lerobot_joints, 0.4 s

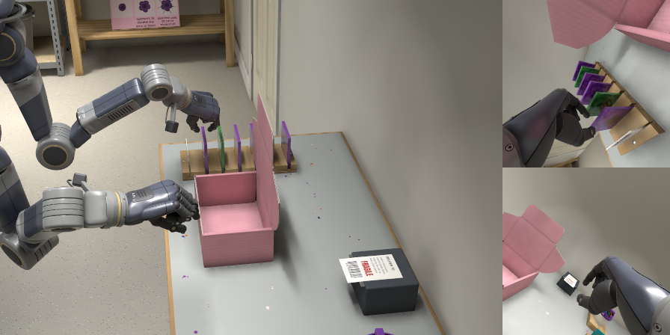R joints -30 16 76 126 49 -87 -49, 456 -280 253, 60 16 -79, 76 20 62, 9, tips 15 29 124, 15 63 125, 6 44 75, -10 40 66, -22 39 60. L joints 6 19 -8 99 -25 -80 -12, 528 305 124, 0 53 -85, -100 0 0, 9, tips 15 -30 125, 15 -64 125, 6 -44 74, -10 -40 66, -22 -39 59. Torso joints 666. Base. Camera 426 -1377 1041, 11 84 -53, 99 -13 0
{"right_j1.pos": -29.6, "right_j2.pos": 15.9, "right_j3.pos": 76.5, "right_j4.pos": 126.0, "right_j5.pos": 48.6, "right_j6.pos": -86.9, "right_j7.pos": -49.2, "right_grip.pos": 10, "right_thumb_x.pos": 14.7, "right_thumb_y.pos": 29.4, "right_thumb_z.pos": 124.5, "right_index_x.pos": 15.2, "right_index_y.pos": 63.5, "right_index_z.pos": 125.0, "right_middle_x.pos": 6.1, "right_middle_y.pos": 43.7, "right_middle_z.pos": 74.6, "right_ring_x.pos": -9.7, "right_ring_y.pos": 40.0, "right_ring_z.pos": 66.3, "right_little_x.pos": -21.7, "right_little_y.pos": 39.1, "right_little_z.pos": 59.5, "left_j1.pos": 6.4, "left_j2.pos": 19.4, "left_j3.pos": -8.3, "left_j4.pos": 99.5, "left_j5.pos": -24.5, "left_j6.pos": -79.6, "left_j7.pos": -12.5, "left_grip.pos": 9, "left_thumb_x.pos": 14.8, "left_thumb_y.pos": -29.7, "left_thumb_z.pos": 124.8, "left_index_x.pos": 15.3, "left_index_y.pos": -63.7, "left_index_z.pos": 125.4, "left_middle_x.pos": 6.4, "left_middle_y.pos": -43.7, "left_middle_z.pos": 74.3, "left_ring_x.pos": -9.9, "left_ring_y.pos": -40.2, "left_ring_z.pos": 65.7, "left_little_x.pos": -21.7, "left_little_y.pos": -39.1, "left_little_z.pos": 59.3, "t1.pos": 666.3, "forward.pos": 0.0, "left.pos": 0.0, "turn_left.pos": 0.0}

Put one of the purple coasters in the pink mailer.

{"right_j1.pos": -29.6, "right_j2.pos": 15.9, "right_j3.pos": 76.5, "right_j4.pos": 126.0, "right_j5.pos": 48.6, "right_j6.pos": -86.9, "right_j7.pos": -49.2, "right_grip.pos": 10, "right_thumb_x.pos": 14.8, "right_thumb_y.pos": 28.8, "right_thumb_z.pos": 124.2, "right_index_x.pos": 14.9, "right_index_y.pos": 64.2, "right_index_z.pos": 125.1, "right_middle_x.pos": 6.1, "right_middle_y.pos": 43.5, "right_middle_z.pos": 74.5, "right_ring_x.pos": -9.7, "right_ring_y.pos": 40.1, "right_ring_z.pos": 66.4, "right_little_x.pos": -21.6, "right_little_y.pos": 39.1, "right_little_z.pos": 59.5, "left_j1.pos": 6.6, "left_j2.pos": 16.7, "left_j3.pos": -8.3, "left_j4.pos": 96.9, "left_j5.pos": -25.3, "left_j6.pos": -74.6, "left_j7.pos": -10.4, "left_grip.pos": 9, "left_thumb_x.pos": 14.8, "left_thumb_y.pos": -29.5, "left_thumb_z.pos": 124.8, "left_index_x.pos": 15.1, "left_index_y.pos": -64.3, "left_index_z.pos": 125.4, "left_middle_x.pos": 6.3, "left_middle_y.pos": -43.7, "left_middle_z.pos": 74.7, "left_ring_x.pos": -9.2, "left_ring_y.pos": -40.2, "left_ring_z.pos": 65.8, "left_little_x.pos": -21.6, "left_little_y.pos": -39.1, "left_little_z.pos": 59.3, "t1.pos": 666.3, "forward.pos": 0.0, "left.pos": 0.2, "turn_left.pos": 0.0}
